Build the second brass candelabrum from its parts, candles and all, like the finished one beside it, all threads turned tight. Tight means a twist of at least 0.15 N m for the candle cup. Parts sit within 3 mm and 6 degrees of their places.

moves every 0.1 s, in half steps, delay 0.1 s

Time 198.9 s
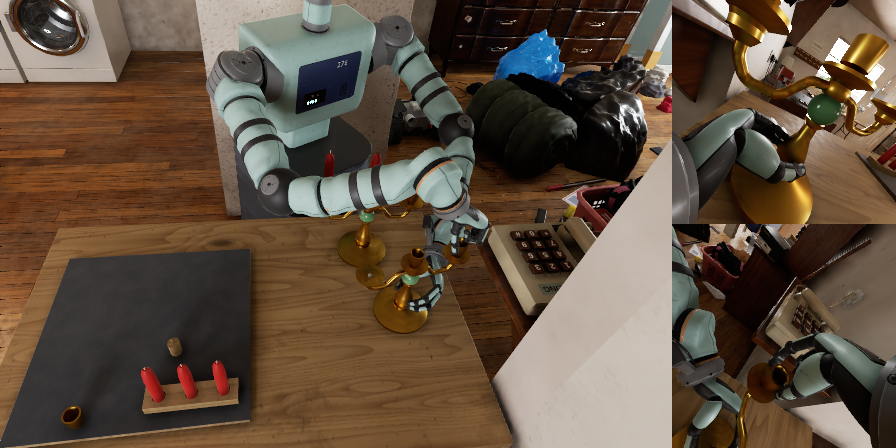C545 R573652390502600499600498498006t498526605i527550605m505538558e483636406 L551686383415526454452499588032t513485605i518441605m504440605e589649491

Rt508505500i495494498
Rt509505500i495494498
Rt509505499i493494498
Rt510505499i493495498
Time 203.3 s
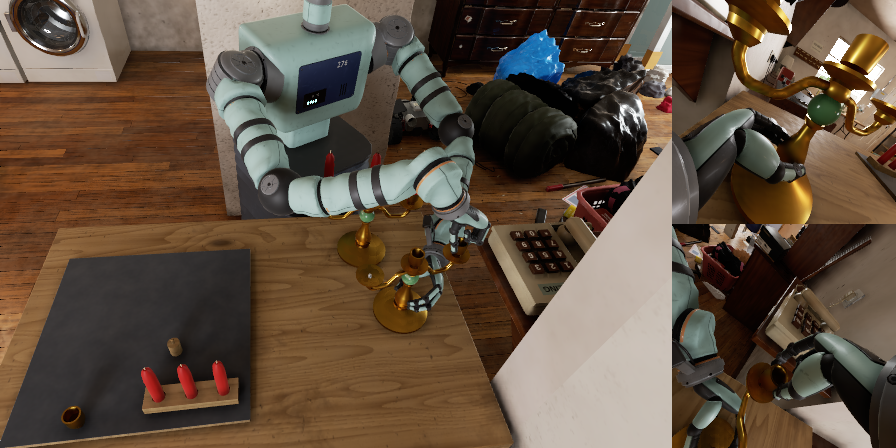C545 R573652390502600499600498498009t502524605i523553606m505538558e483636406 L551686383415526454452499588032t513485605i518441605m504440605e589649491

Rt511507498i493493498
Rt510508498i494492498
Rt509509498i497492498
Rt505499500i498502500
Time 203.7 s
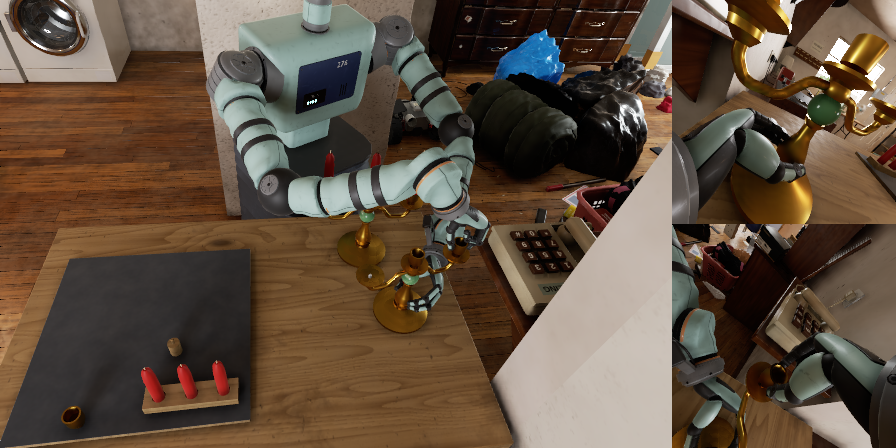C545 R573652390502600499600498498014t511520605i514555606m505538558e483636406 L551686383415526454452499588032t513485605i518441605m504440605e589649491

Rt503496500i499505500
Rt501496500i499505500
Rt496498500i504504500
Rt488501500i510500500
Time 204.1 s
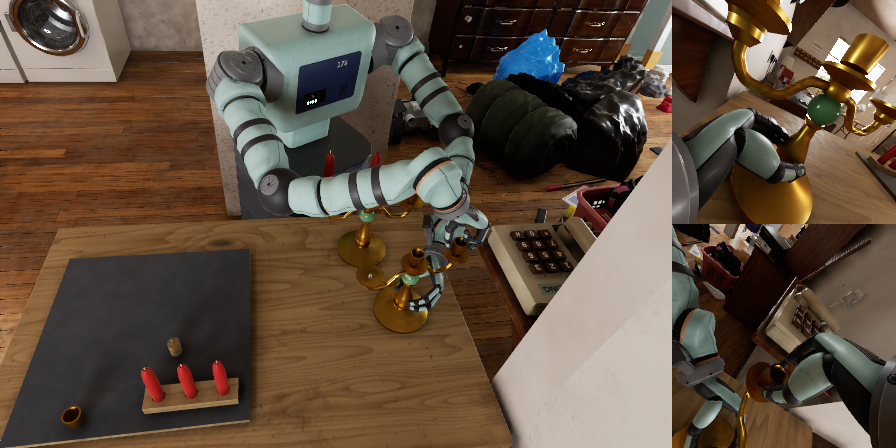C545 R573652390502600499600498498020t514516605i512559606m505538558e483636406 L551686383415526454452499588032t513485605i518441605m504440605e589649491

Rt483506500i515495500
Rt485508499i513493500
Rt493509499i506492499
Rt503510499i499490498
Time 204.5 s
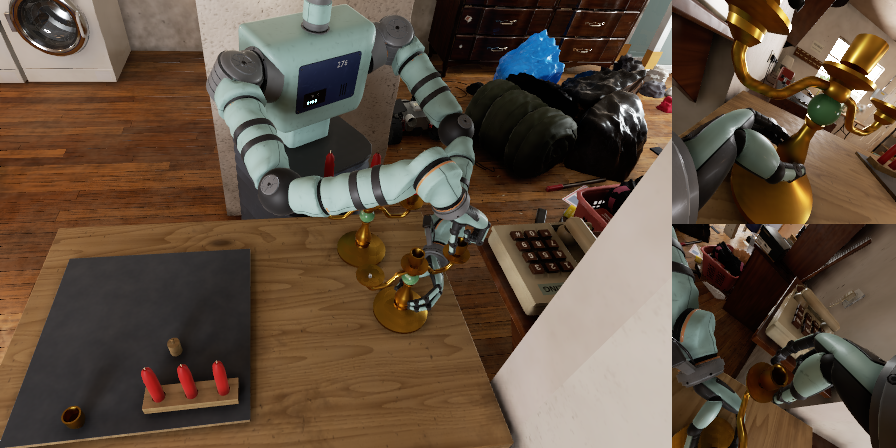C545 R573652390502600499600498498013t497521605i528555606m505538558e483636406 L551686383415526454452499588032t513485605i518441605m504440605e589649491

Rt508510500i495489498
Rt509506500i495492498
Ri495494498
Rt508504500i494494498
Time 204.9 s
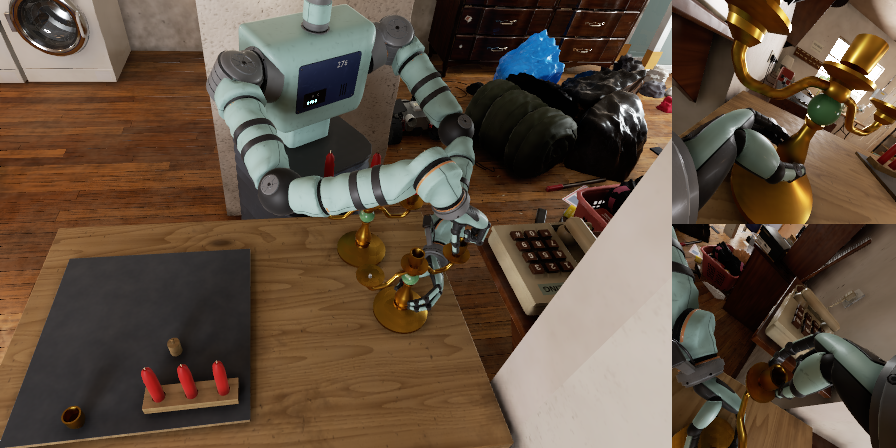C545 R573652390502600499600498498005t500526605i527550606m505538558e483636406 L551686383415526454452499588032t513485605i518441605m504440605e589649491

Rt509504500i493495498
Rt510505499i492495498
Rt511505498i492494497
Rt511506498i493494497
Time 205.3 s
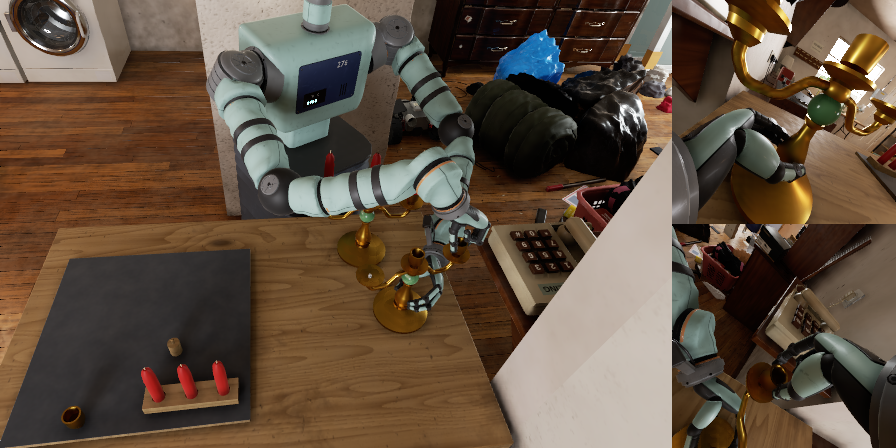C545 R573652390502600499600498498011t503523605i521554606m505538558e483636406 L551686383415526454452499588032t513485605i518441605m504440605e589649491

Rt511508498i494493498
hold
Rt505500500i497501500
Rt504497500i499504500
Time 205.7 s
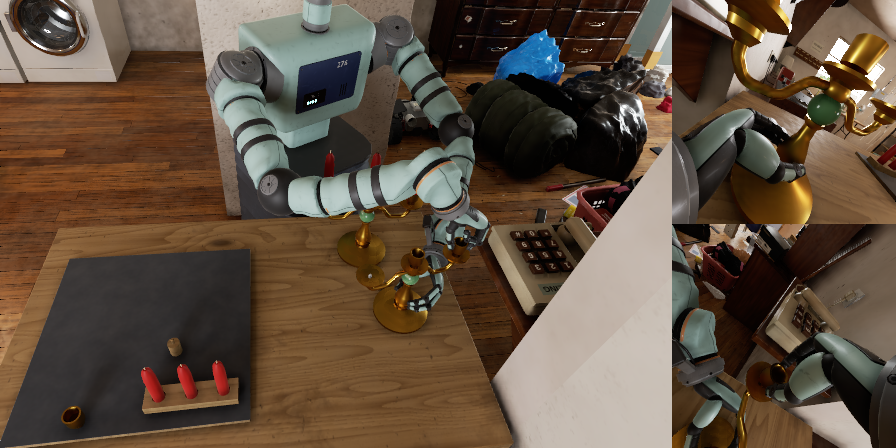C545 R572652390502600499600498498014t512520605i513555606m505538558e483636406 L551686383415526454452499588032t513485605i518441605m504440605e589649491

Rt502496500i499505500
Rt499497500i502504500
Rt491500500i508501500
R499498502t485504500i514497500
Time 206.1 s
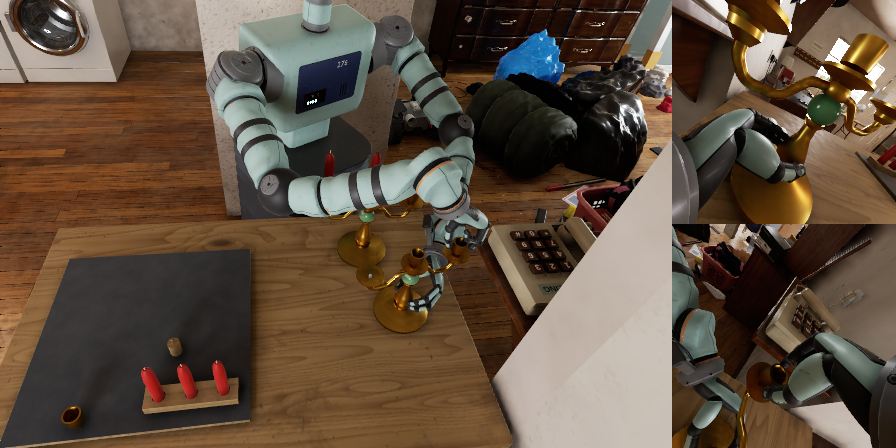C545 R573652390502600499600498498020t513516605i513560606m505538558e483636406 L551686383415526454452499588032t513485605i518441605m504440605e589649491

Rt484507500i515493500
Rt491508500i509493500
Rt499510499i501491499
Rt506511499i495490498
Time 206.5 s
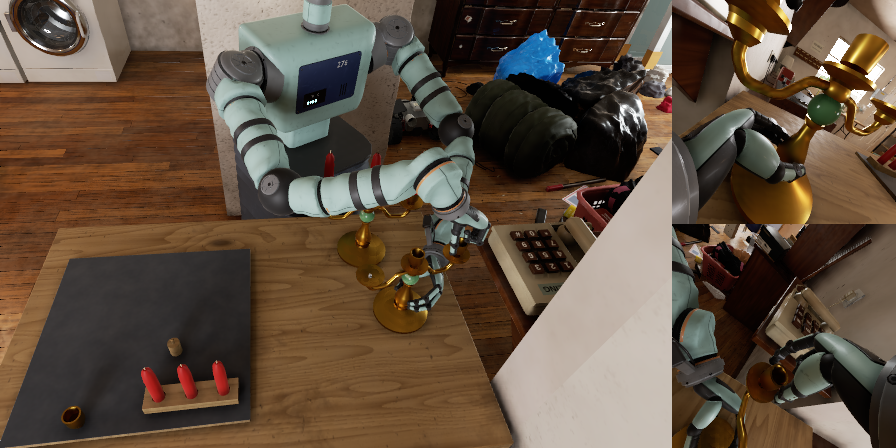C545 R573652390502600499600498498011t497522605i528554606m505538558e484636406 L551686383415526454452499588032t513485605i518441605m504440605e589649491

Rt508510499i494490497
Rt508505500i495493498
Rt508504500i495494498
Rt509504500i494494498
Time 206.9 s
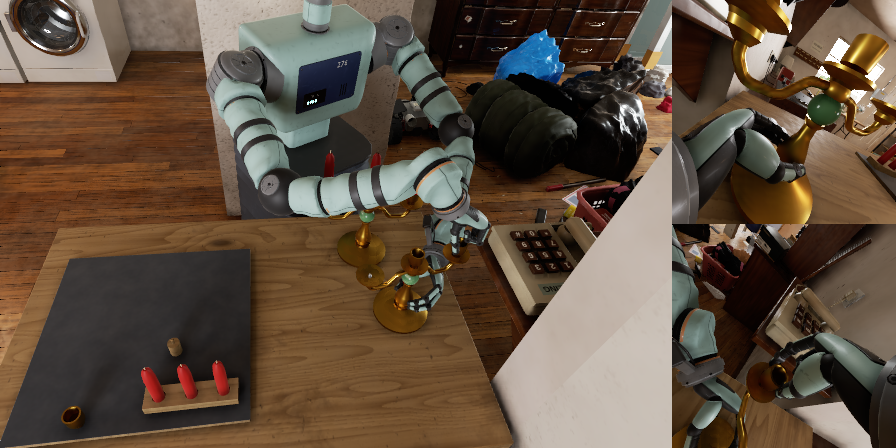C545 R573652390502600499600498498006t500526605i526551606m505538558e484636406 L551686383415526454452499588032t513485605i518441605m504440605e589649491

Rt510504499i493495498
Rt511505499i493494498
Rt512506498i493494497
Rt511508498i493493497
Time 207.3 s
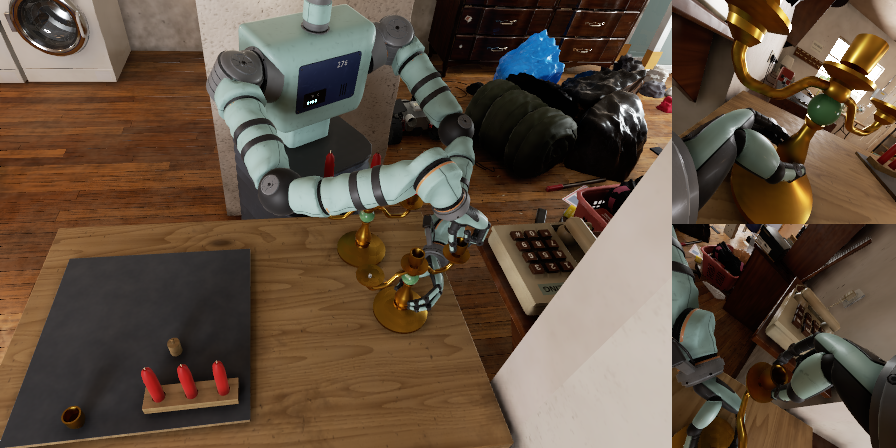C545 R573652390502600499600498498012t505522605i520554606m505538558e484636406 L551686383415526454452499588032t513485605i518441605m504440605e589649491

Rt510509498
R499496504
Rt504499499i498503500
Rt503496499i499506500
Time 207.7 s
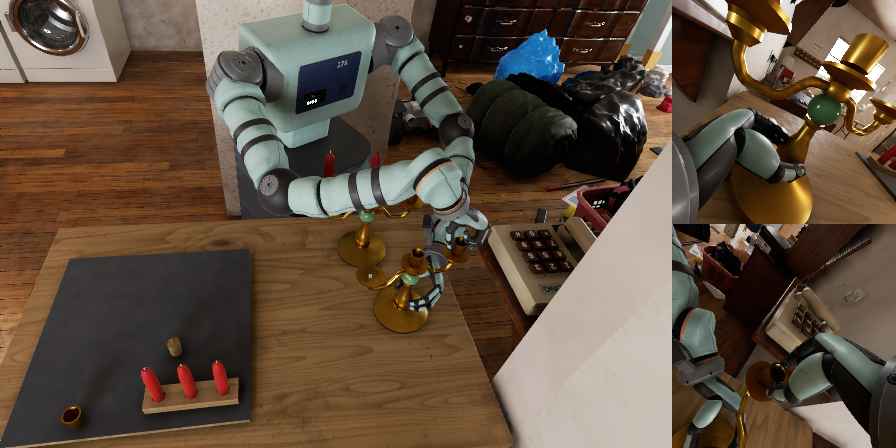C545 R572652390502600499600498498014t513520605i513555605m505538558e483636406 L551686383415526454452499588032t513485605i518442605m504440605e589649491

Rt501496499
Rt494498500i505503500
Rt487502500i512499500
Rt483506500i516494500
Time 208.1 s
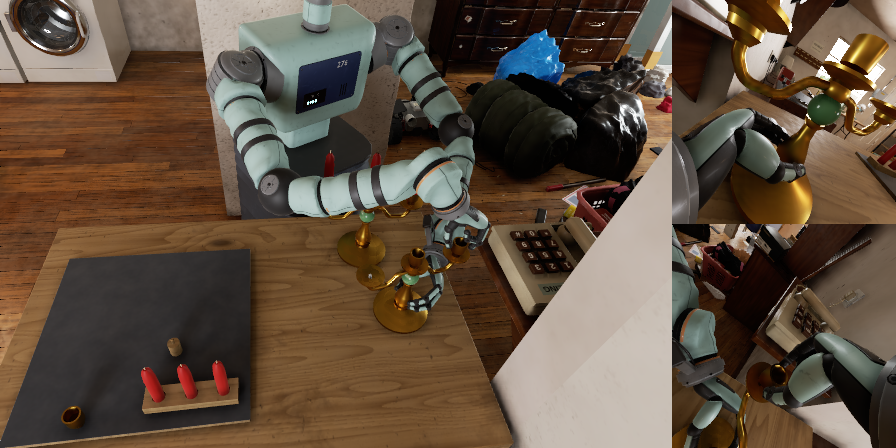C545 R573652390502600499600498498021t511516604i515560606m505538558e483636406 L551686383415526454452499588032t513485605i518441605m504440605e589649491

Rt488509500i512493500
Rt495509500i504491499
Rt503510500i497490499
Rt507510500i494490498
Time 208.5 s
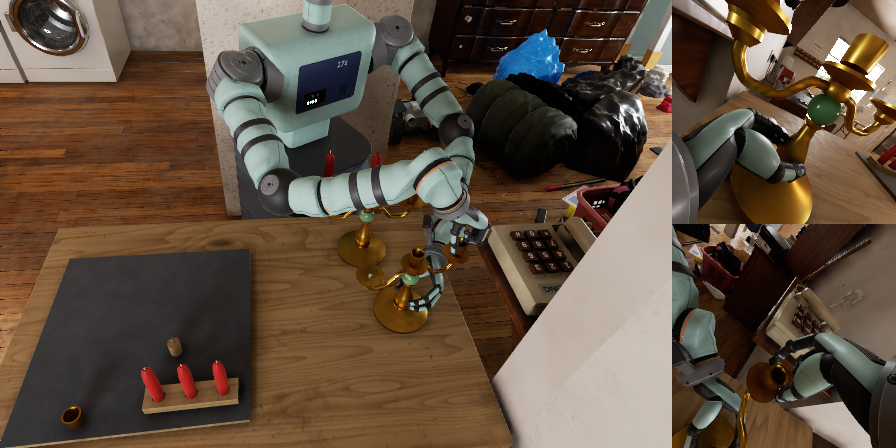C545 R573652390502600499600498498009t497524605i528552605m505538558e484636406 L551686383415526454452499588032t513485605i518441605m504440605e589649491

Rt508506500
Rt508505500i495494498
Rt509504500i495494498
Rt509504499i493494498
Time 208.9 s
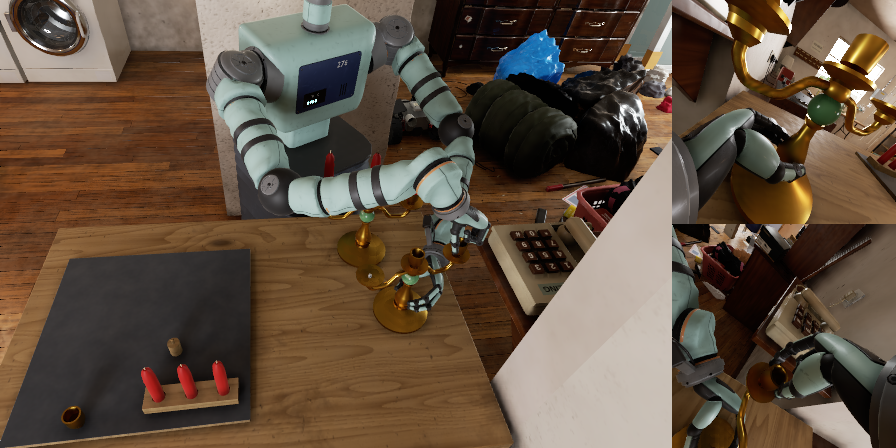C545 R573652390502600499600498498007t500525605i526551606m505538558e484636406 L551686383415526454452499588032t513485605i518441605m504440605e589649491

Rt510505499i493494498
Rt511505498i492494497
Rt511507498i493493497
Rt511508498i494493498
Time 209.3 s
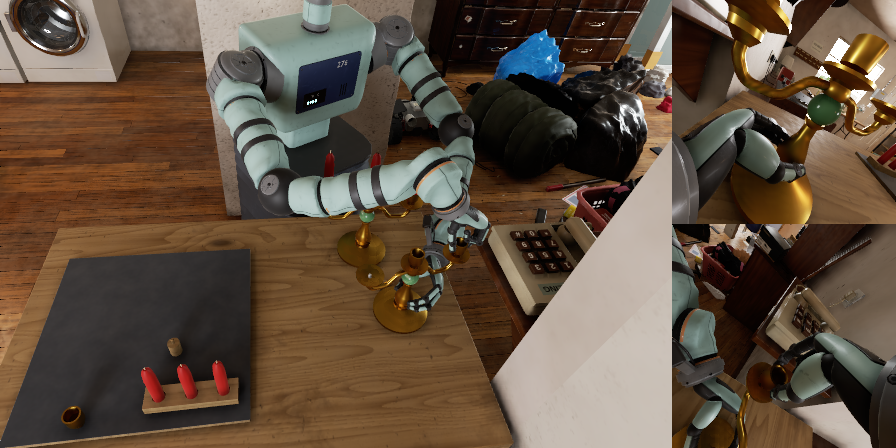C545 R573652390502600499600498498013t506521605i518554606m505538558e483636406 L551686383415526454452499588032t513485605i518441605m504440605e589649491

Lt501479495i499512497m500506499
Rt505500500i498502500
Rt503497500i499505500
Rt502496500i499505500
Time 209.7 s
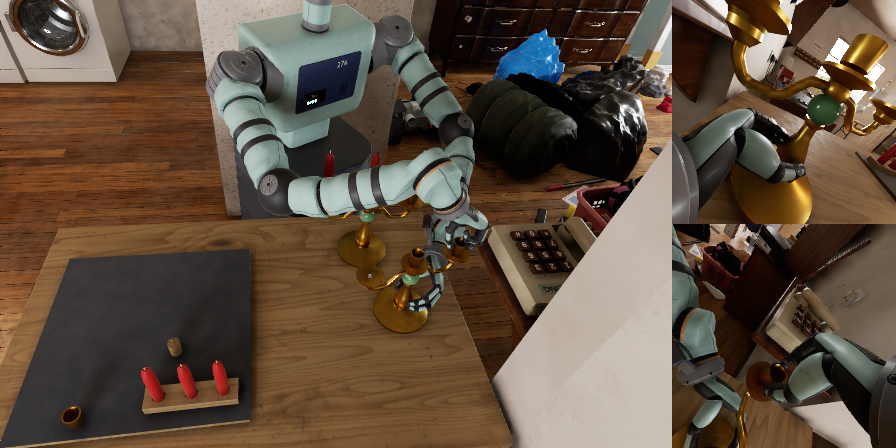C545 R572652390502600499600498498016t513519605i513556606m505538558e483636406 L551686383415526454452499588032t513485605i517441605m504440606e589649491

Rt498498500i503504500
Rt490501500i509500500
Rt484505500i514496500
Rt484507499i513493500
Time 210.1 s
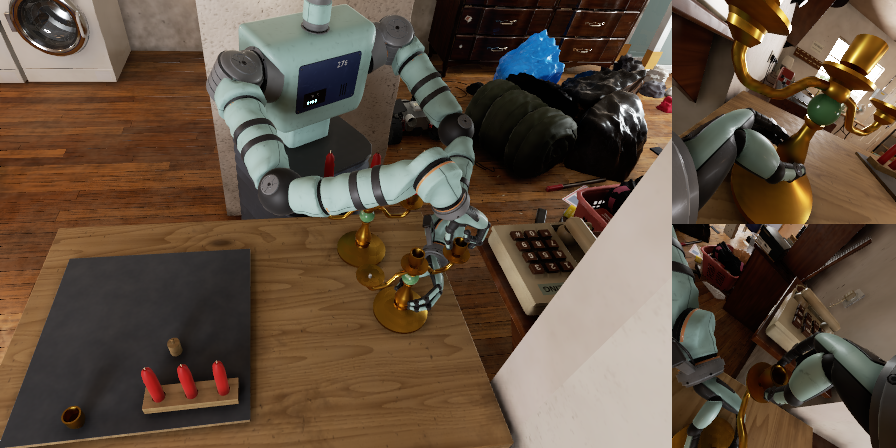C545 R573652390502600499600498498020t508516605i518560606m505538558e484636406 L551686383415526454452499588032t513485605i517441605m504440606e589649491

Rt492508499i508492499
Rt500510500i500491499
Rt506511500i495490498
Rt509507500
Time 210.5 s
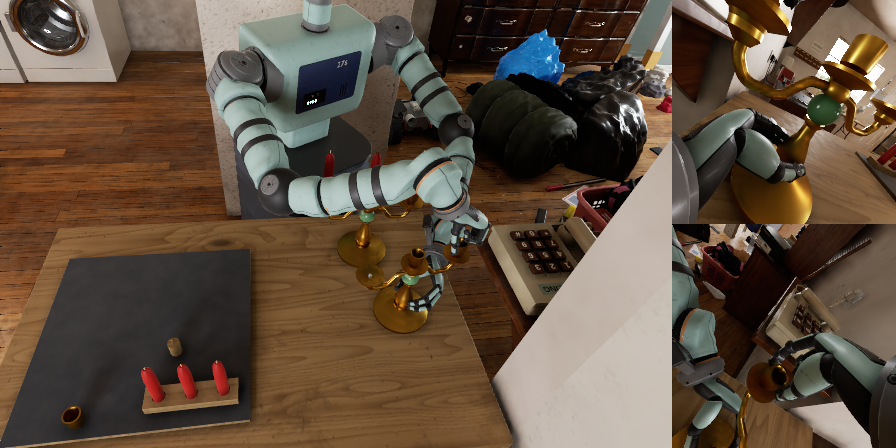C545 R573652390502600499600498498007t498525605i527551606m505538558e484636406 L551686383415526454452499588032t513485605i517441605m504440606e589649491

Ri495493498
Rt509504500i495494498
Rt509504499i494494497
Rt510505499i493494498
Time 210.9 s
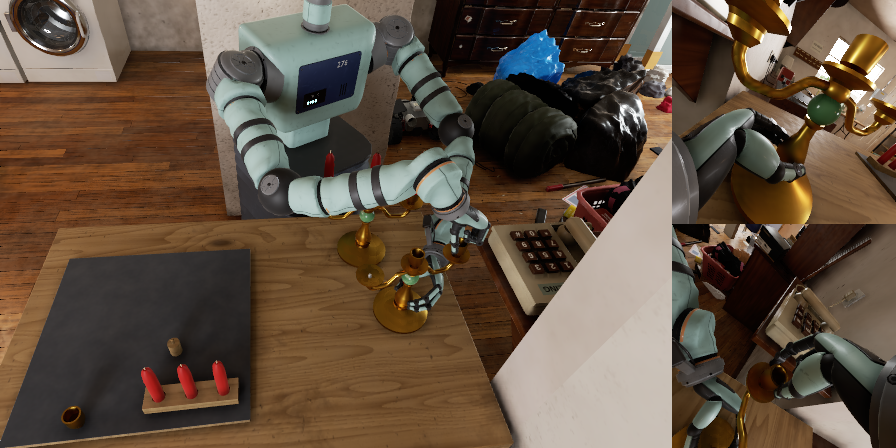C545 R573652390502600499600498498008t501525605i525552606m505538558e483636406 L551686383415526454452499588032t513485605i517441605m504440606e589649491

Rt511505498i493494497
Rt511506498i493494498
Rt511508498i493493498
Rt509509498
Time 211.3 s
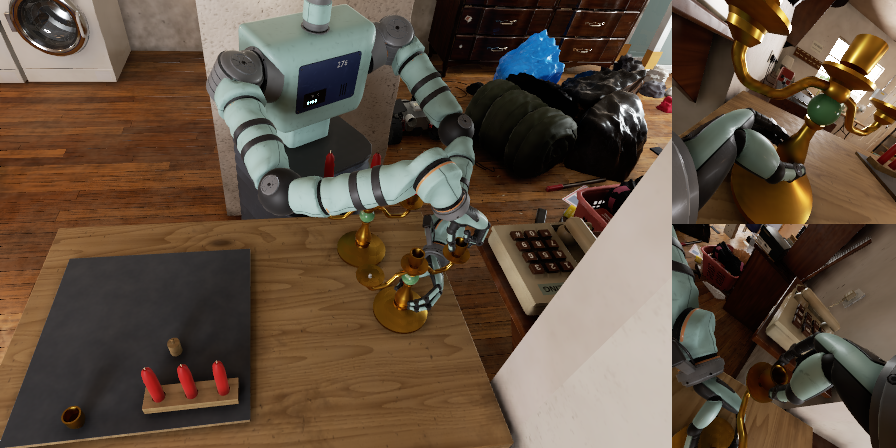C545 R573652390502600499600498498014t508520605i518555606m505538558e483636406 L551686383415526454452499588032t513485605i517441605m504440606e589649491

Rt506501500i496501500
Rt503498500i498503500
Rt503496500i499505500
Rt500497500i501504500
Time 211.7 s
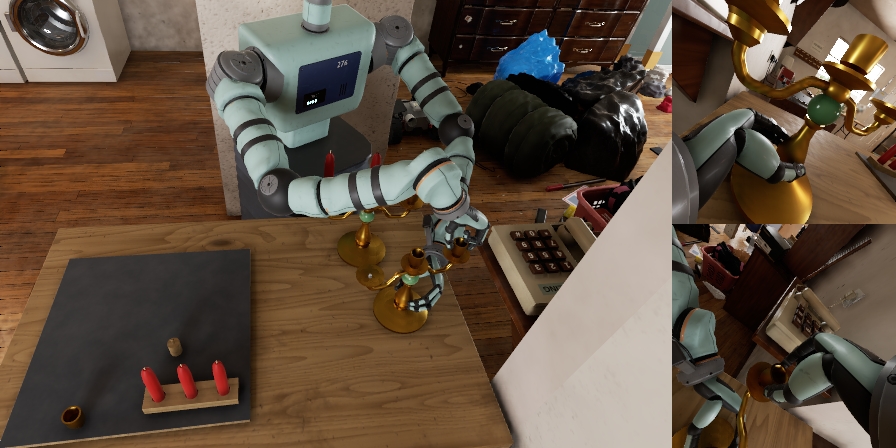C545 R573652390502600499600498498017t513518605i512557606m505538558e483636406 L551686383415526454452499588032t513485605i517441605m504440606e589649491

Rt493499500i507502500
Rt486503500i513498500
Rt483507500i515493500
Rt488509499i510492499
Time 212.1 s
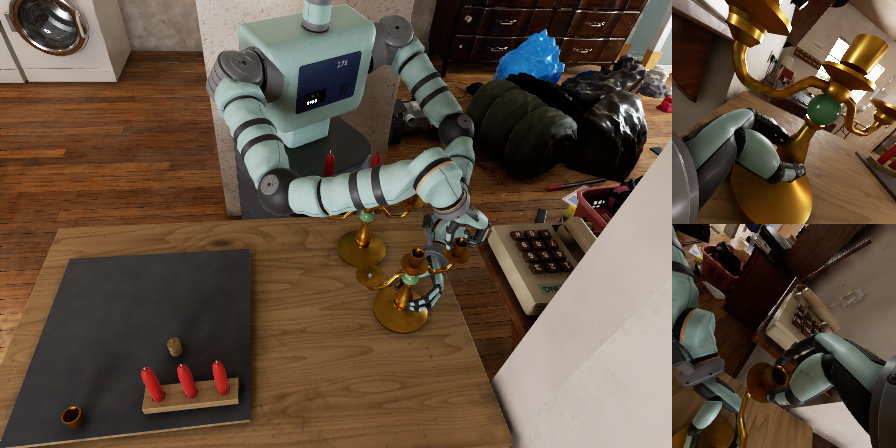C545 R573652390502600499600498498019t505517605i521559606m505538558e484636406 L551686383415526454452499588032t513485605i517441605m504440606e589649491

Rt497509500i503491499 Lm500507498
Rt505510500i496490498
Rt508510500i494490498
Rt508506500i494493498
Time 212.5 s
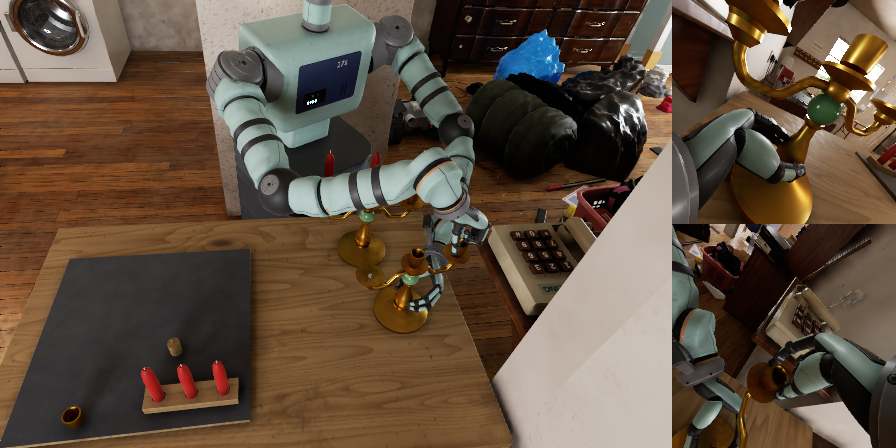C545 R573652390502600499600498498006t498526605i527550606m505538558e484636406 L551686383415526454452500588032t513485605i517441605m503440606e589649491

Rt508505500
Rt509504500i494494498
Rt509505499i493494498
Rt510505498i492494497
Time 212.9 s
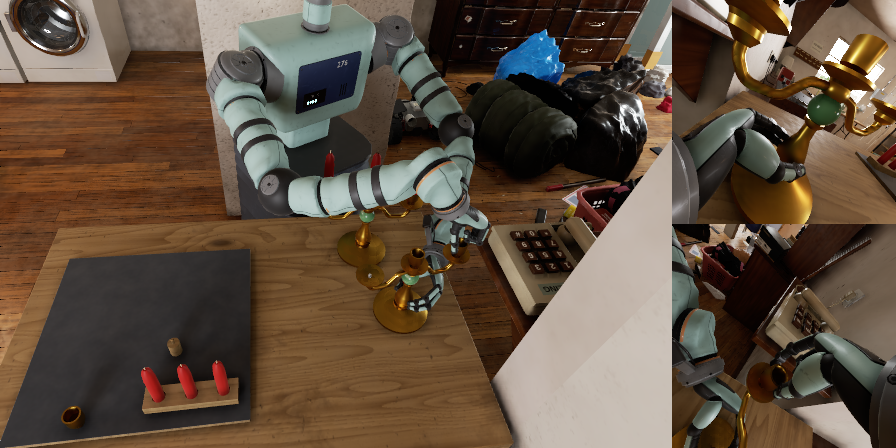C545 R573652390502600499600498498008t502524605i524552606m505538558e483636406 L551686383415526454452500588032t513485605i517441605m503440606e589649491

Rt511506498i493494497
Rt511507498i493493497
Rt510508498
Rt509509498i497492498
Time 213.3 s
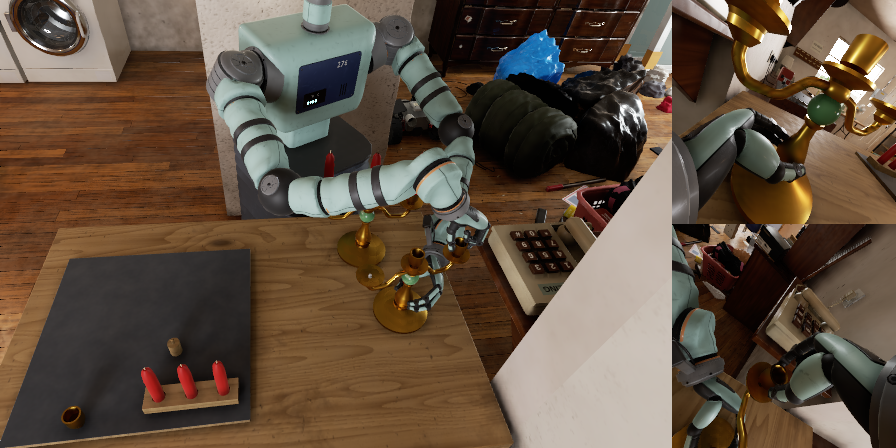C545 R573652390502600499600498498014t509520605i515555606m505538558e483636406 L551686383415526454452499588032t513485605i517441605m503440606e589649491

Rt505499499i498502500
Rt504497499i499505500
Rt501496500i499505500
Rt496498500i504504500
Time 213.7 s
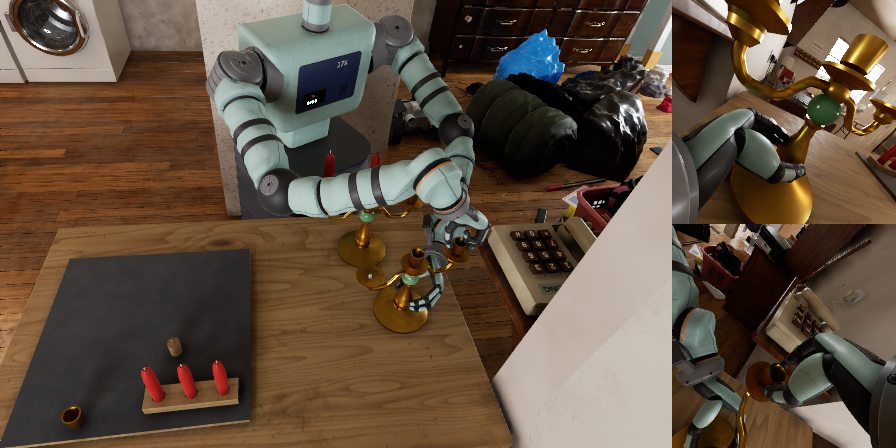C545 R573652390502600499600498498018t514517604i512558606m505538558e483636406 L551686383415526454452500588032t513485605i517441605m503440606e589649491

Rt488501500i511500500
Rt484506500i516495500
Rt485508500i513493500
Rt494509500i506492500
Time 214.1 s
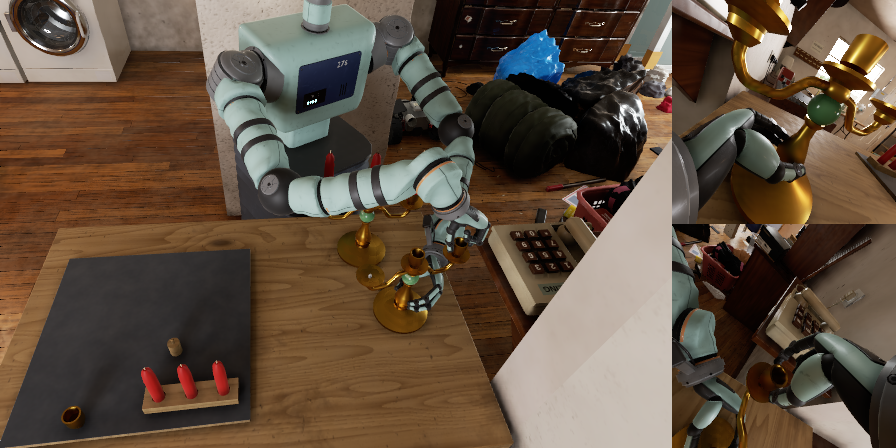C545 R573652390502600499600498498017t501518605i525558606m505538558e484636406 L551686383415526454452499588032t513485605i517441605m503440606e589649491

Rt502510500i498490499 Lt500479495i500512497
Rt508511500i494489498
Rt508507500
Rt508505500i495493498
Rt508505500i494494498
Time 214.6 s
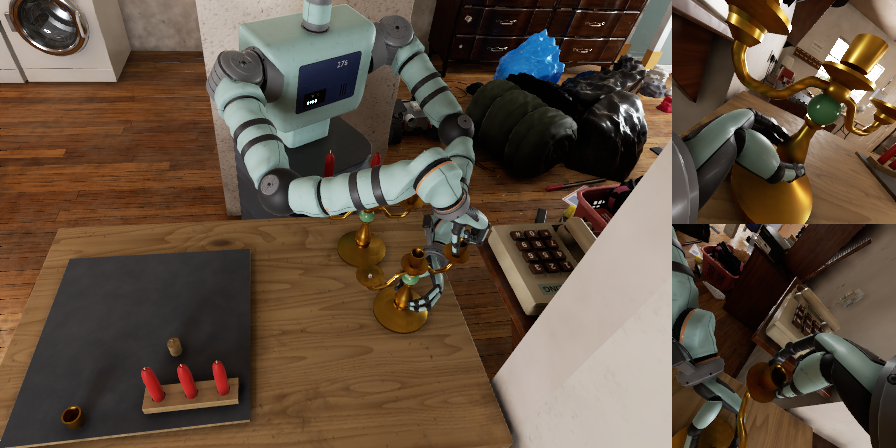C545 R573652390502600499600498498006t499526605i527550606m505538558e483636406 L551686383415526454452499588032t513485605i518441605m503440606e589649491

Rt509504499i493494497
Rt510505498i492495497
Rt511505498i493494497
Rt511506498i493494498
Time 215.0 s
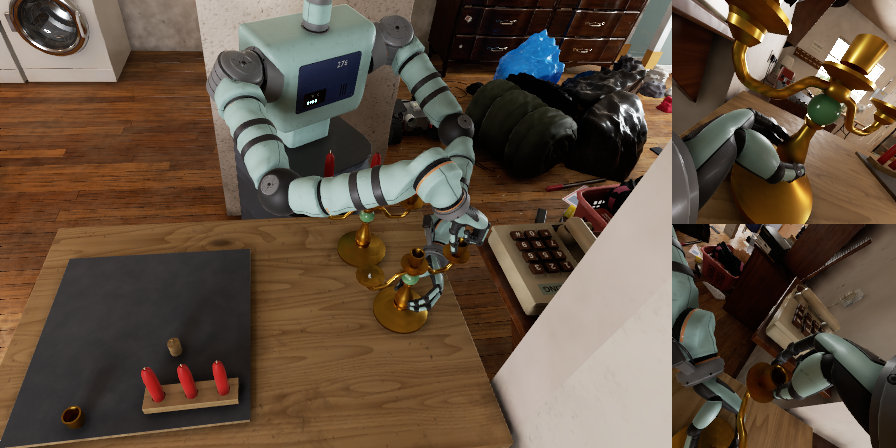C545 R573652390502600499600498498010t503523605i522553606m505538558e483636406 L551686383415526454452499588032t513485605i518441605m503440606e589649491

Rt511508498i494493498
hold
Rt505500500i497501500
Rt504497500i499504500
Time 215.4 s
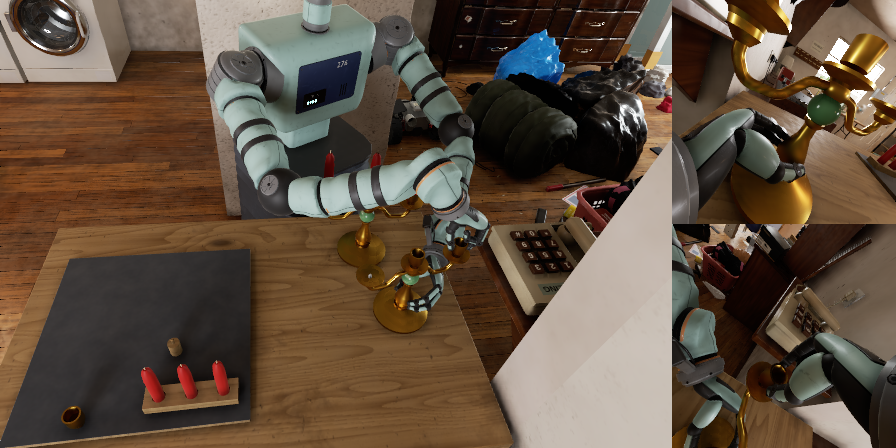C545 R573652390502600499600498498014t511520605i513555606m505538558e483636406 L551686383415526454452499588032t513485605i518441605m503440606e589649491

Rt502496500i499505500
Rt499497500i502504500
Rt491500500i508501500
Rt485504500i514497500
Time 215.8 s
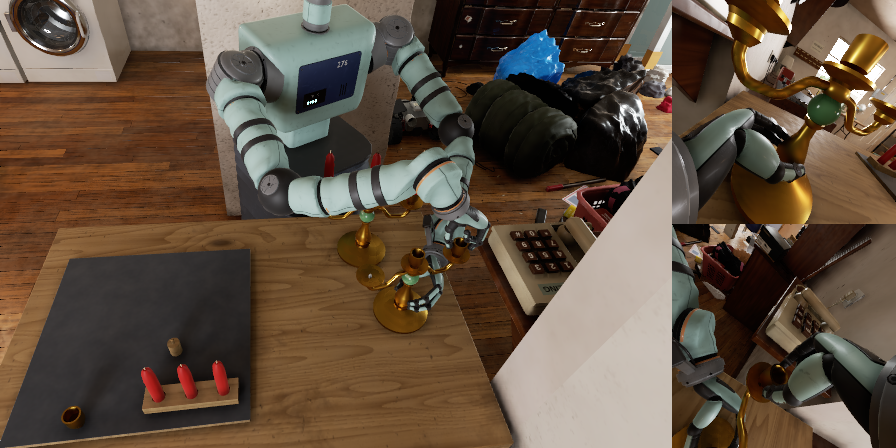C545 R573652390502600499600498498020t514516605i512560606m505538558e483636406 L551686383415526454452499588032t513485605i518441605m503440606e589649491

Rt484507500i515493500
Rt490508500i509492500
Rt499510500i501491499
Rt506511500i495490498
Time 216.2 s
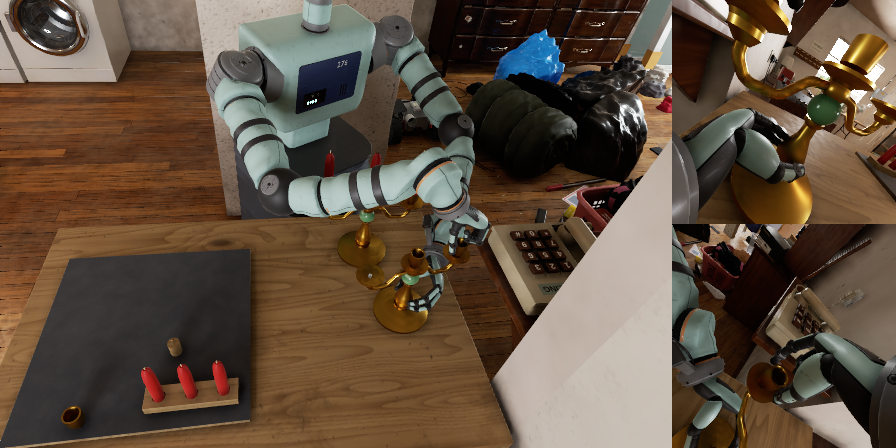C545 R573652390502600499600498498013t497521605i528555606m505538558e484636406 L551686383415526454452499588032t512485605i518441605m503440606e589649491

Rt508511500i494490498 Lm501508497
Rt508506500i495493498
Rt509505500i495494498
Rt509504499i494494497
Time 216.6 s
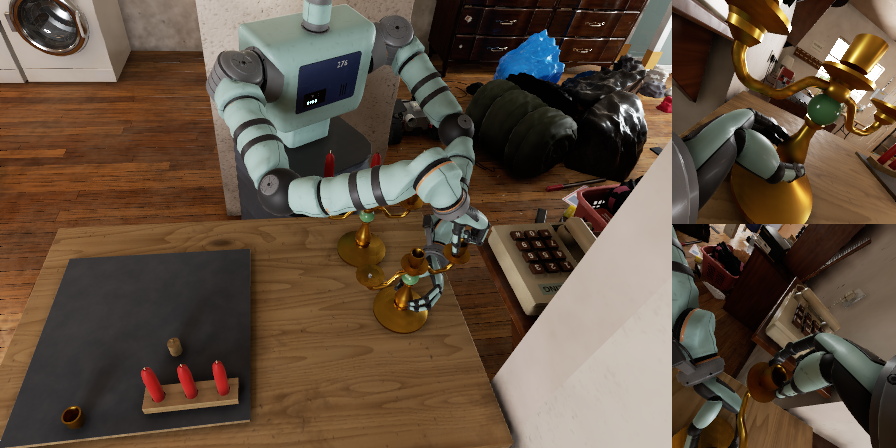C545 R573652390502600499600498498006t499526605i526551606m505538558e483636406 L551686383415526454452499588032t512485605i518441605m504440606e589649491

R499498504t510504499i493495498
Rt511505498i493494497
Rt511506498i492494498
Rt511508498i493493498
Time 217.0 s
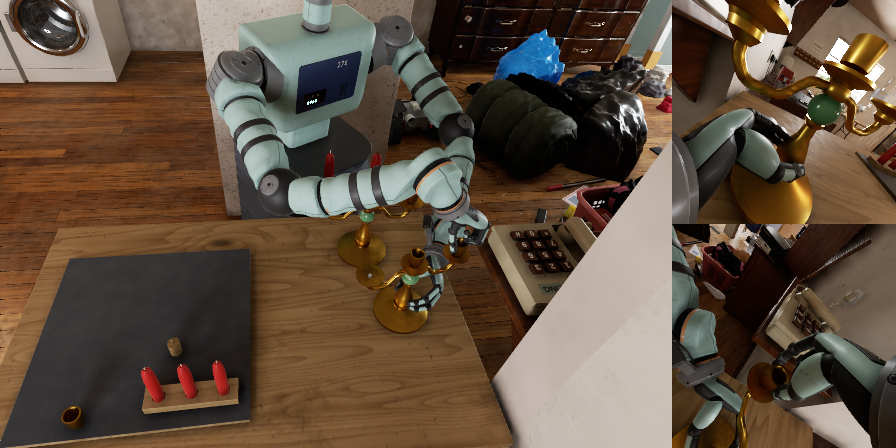C545 R573652390502600499600498498011t503522605i521553606m505538558e483636406 L551686383415526454452499588032t512485605i518441605m504440605e589649491

Rt510509498
hold
Rt504499500i498503500
Rt503496500i498505500
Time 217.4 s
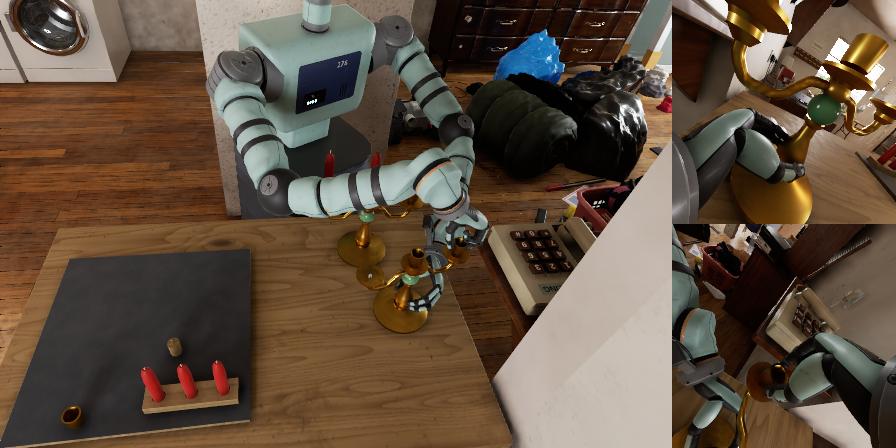C545 R573652390502600499600498498014t512520605i513555606m505538558e483636406 L551686383415526454452499588032t512485605i518441605m504440605e589649491

Rt501496500i499505500
Rt495498500i505503500
Rt487502500i512499500
Rt484506500i516494500
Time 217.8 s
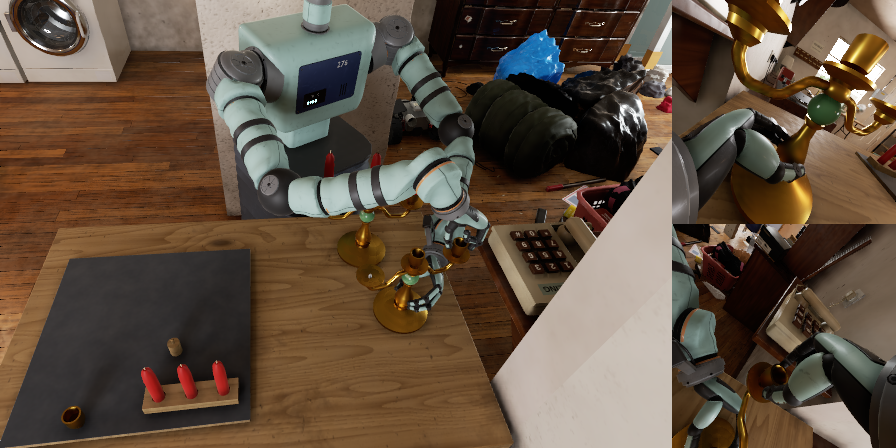C545 R573652390502600499600498498021t513516605i513560606m505538558e483636406 L551686383415526454452499588032t512485605i518441605m504440605e589649491

Rt488509499i512493499
Rt496509499i505492499 Lt502479495
Rt503510499i497491498
Rt507510500i494490498
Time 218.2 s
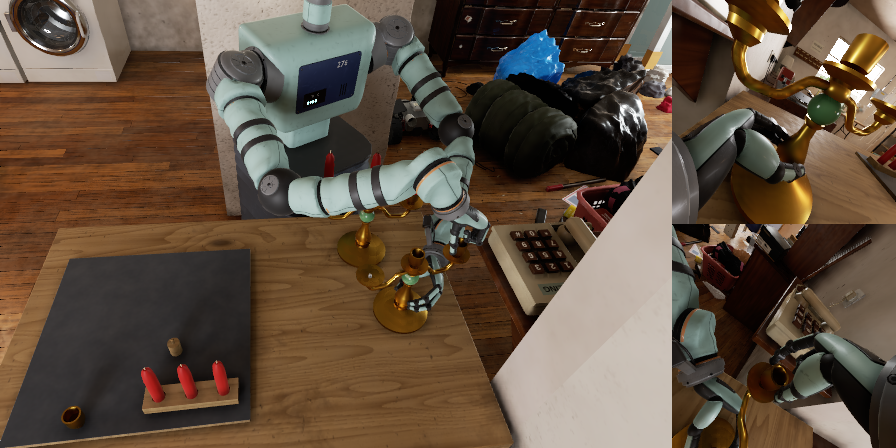C545 R573652390502600499600498498010t498523605i528553606m505538558e483636406 L551686383415526454452499588032t513485605i518441605m504440605e589649491

Rt508506500
Ri495494498
Rt508505500i494494498
Rt509505499i493495498
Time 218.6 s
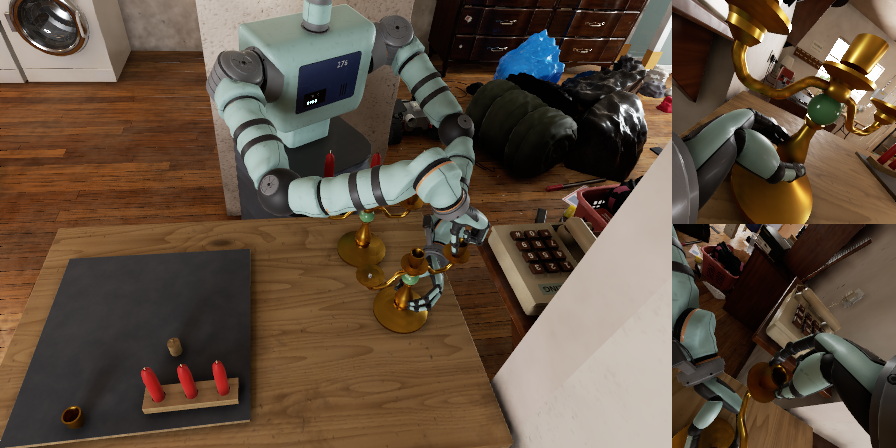C545 R573652390502600499600498498006t500525605i526551606m505538558e483636406 L551686383415526454452499588032t513485605i518441605m504440605e589649491

Rt510505499i493495498
Rt511506498i493494497
Rt512507498i494493497
Rt511508498i495493498
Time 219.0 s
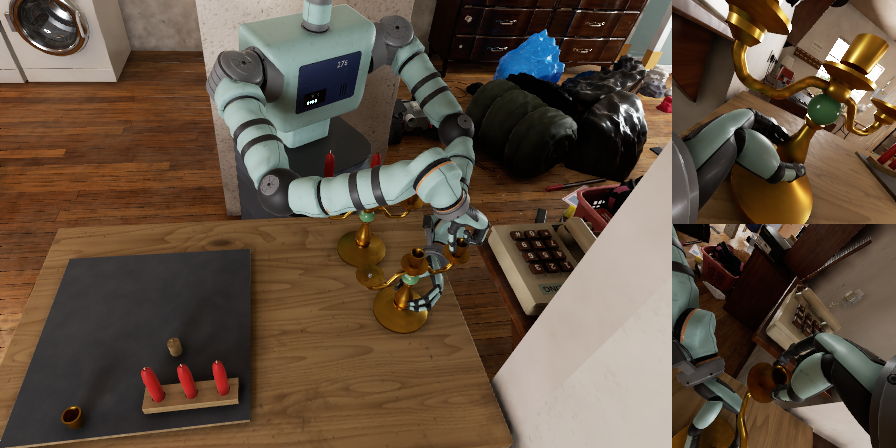C545 R573652390502600499600498498012t505521605i519554606m505538558e483636406 L551686383415526454452499588032t513485605i518441605m504440605e589649491

hold
Rt505500499i497501500
Rt503497500i498504500
Rt502497500i498505500
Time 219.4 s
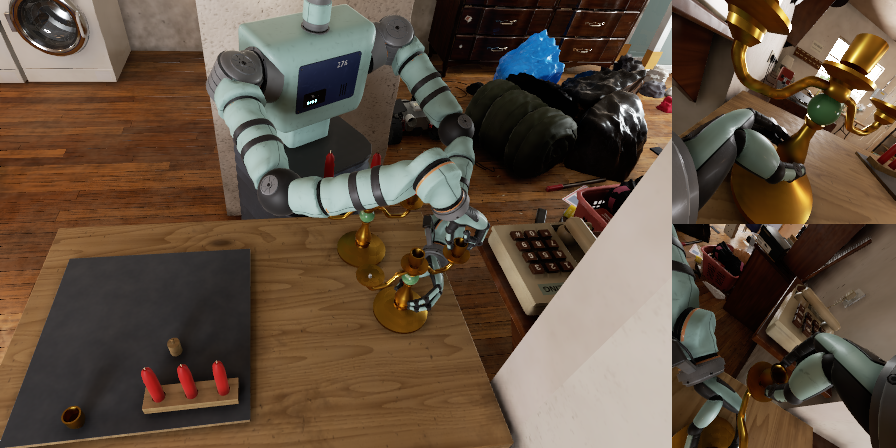C545 R572652390502600499600498498015t512519605i513556606m505538558e483636406 L551686383415526454452499588032t513485605i518441605m504440605e589649491

Rt497498500i502504500
Rt490500500i509501500
Rt484505500i515496500
Rt485507500i514493500
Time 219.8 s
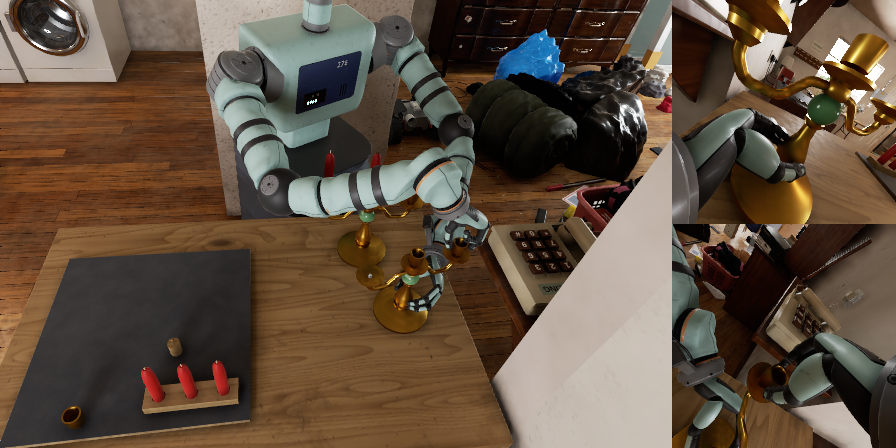C545 R573652390502600499600498498021t511516605i515560606m505538558e483636406 L551686383415526454452499588032t513485605i518441605m504440605e589649491

Rt492509500i508492500
Rt501510500i500491499
Rt507511500i495489498
Rt509507500i494492498
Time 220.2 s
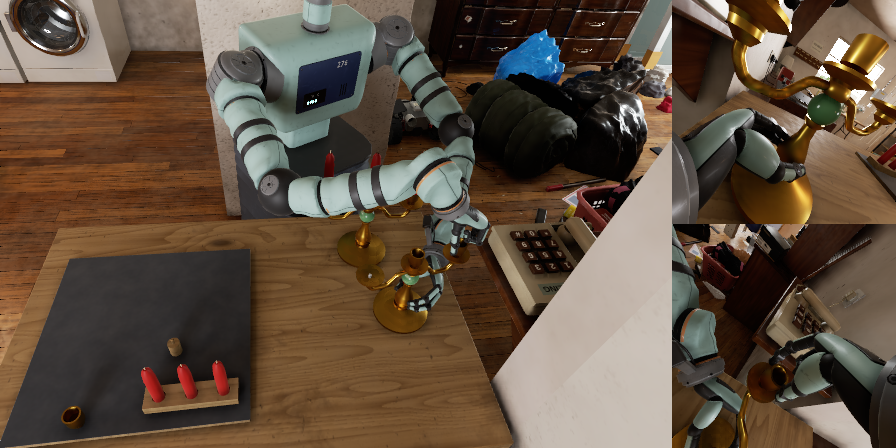C545 R573652390502600499600498498008t497524605i528552606m505538558e483636406 L551686383415526454452499588032t513485605i518441605m504440605e589649491

hold
Rt508504500i494494498
Rt508505499i494494497
Rt509505498i493494497
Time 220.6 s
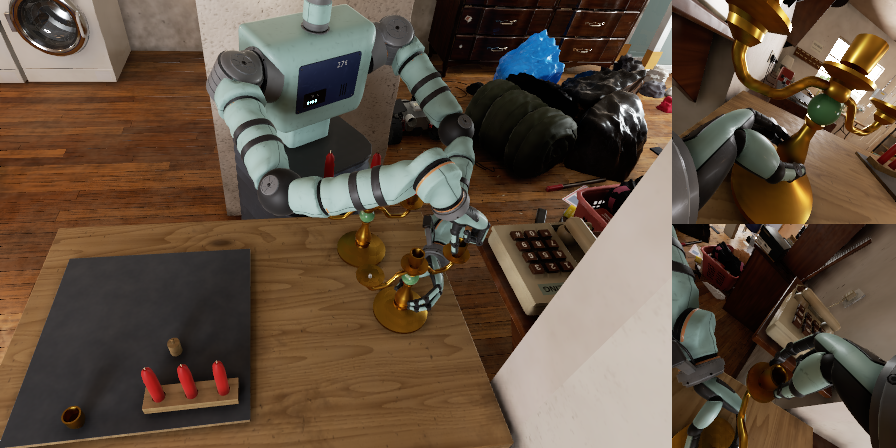C545 R573652390502600499600498498007t501525605i525552606m505538558e483636406 L551686383415526454452499588032t513485605i518441605m504440605e589649491

Rt510506498i493494497
Rt511506498i493493498
Rt511508498i494493498
Rt510509498i496492498
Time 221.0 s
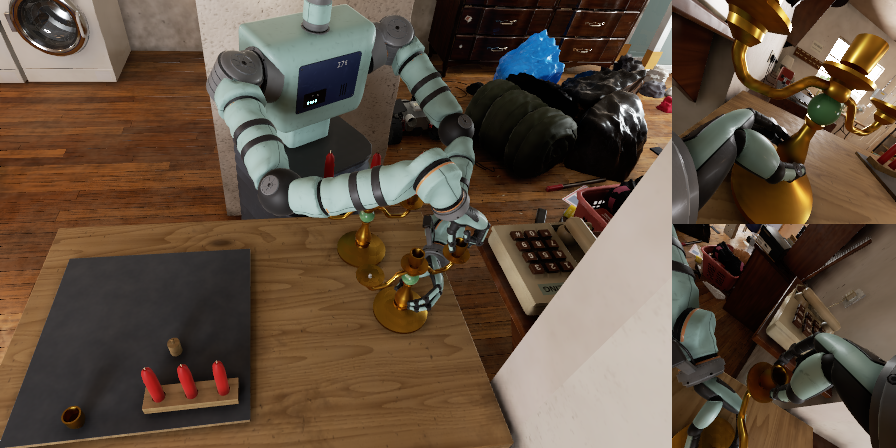C545 R573652390502600499600498498013t506521605i518555606m505538558e483636406 L551686383415526454452499588032t513485605i518441605m504440605e589649491

Rt506500500i497501500
Rt504498500i498503500
Rt502496500i498505500
Rt499497500i500504500
